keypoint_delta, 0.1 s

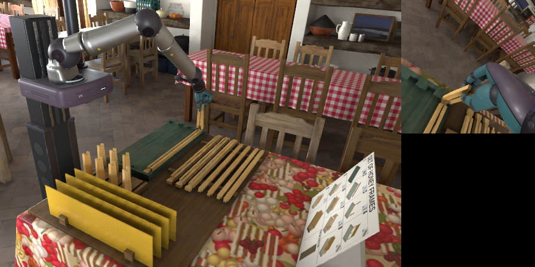R 33 600 1474, 1 100 2, 46 -2 89, 5, tips 15 37 124, 24 57 125, 6 57 125, -10 43 56, -22 41 51. Base. Camera 1526, 2 45 89, 100 -5 0

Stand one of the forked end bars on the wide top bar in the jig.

R501506497501500504497500495t501514495i498493497m500493497r500500500l501499501 B500500500
